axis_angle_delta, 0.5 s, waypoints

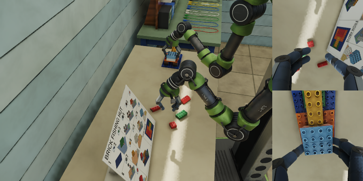R 370 -538 826, -1 -1 -100, -96 28 1, 58, tips 0 -37 144, 12 38 146, -12 38 146. L 455 51 919, -1 0 -100, 100 1 -1, 35, tips 0 27 145, 12 -25 147, -12 -25 147. Base. Camera 575 803 1724, 3 -74 -67, -100 -1 -4

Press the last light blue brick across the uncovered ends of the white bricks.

right position: 0.0 0.1 0.7; rotation: 0.93 0.37 -0.04 0.4; gripper: 6.3; thumb: 0.0 -0.3 0.0; index: 0.0 0.3 0.0; middle: 0.0 0.3 0.0
left position: 0.0 -0.1 0.0; rotation: 1.00 0.09 -0.01 0.1; thumb: 0.0 0.1 0.0; index: 0.0 -0.1 0.0; middle: 0.0 0.0 0.0
base: 0.0 0.0 0.0
